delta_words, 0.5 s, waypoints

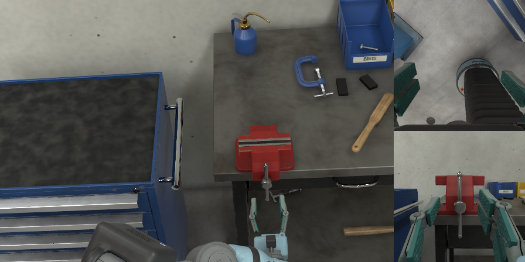R 60 1404 1034, 1 -26 97, 100 0 -2, 60. L -734 1371 763, 0 100 0, 72 0 69, 120. Camera 2371, -7 73 68, 100 9 0

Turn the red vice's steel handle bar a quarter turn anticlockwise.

done
